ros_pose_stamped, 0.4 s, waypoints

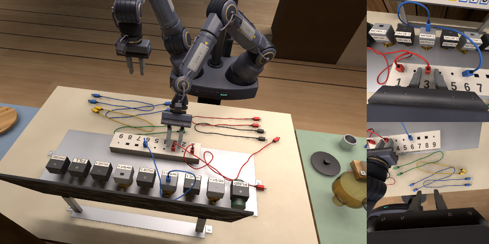R 412 -300 253, 0 0 -100, 0 -100 0, 31. L 591 -130 66, 71 -1 -70, 0 -100 0, 31. Base. Camera 1106 -40 797, -65 -7 -75, -14 99 3
right_pose: {position: {x: 0.4117, y: -0.3002, z: 0.2530}, orientation: {x: 1.000, y: 0.000, z: 0.000, w: 0.000}}
right_gripper: {position: 0.0308}
left_pose: {position: {x: 0.5905, y: -0.1302, z: 0.0658}, orientation: {x: 0.923, y: -0.001, z: 0.384, w: 0.002}}
left_gripper: {position: 0.0308}
base: {forward: 0.0000, left: 0.0000, turn_left: 0.000}

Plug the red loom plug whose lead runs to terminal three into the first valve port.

right_pose: {position: {x: 0.4117, y: -0.3000, z: 0.2529}, orientation: {x: 1.000, y: 0.000, z: 0.000, w: 0.001}}
left_pose: {position: {x: 0.5451, y: -0.1225, z: 0.1597}, orientation: {x: 0.987, y: 0.002, z: 0.159, w: 0.002}}
base: {forward: 0.0000, left: -0.0001, turn_left: 0.000}
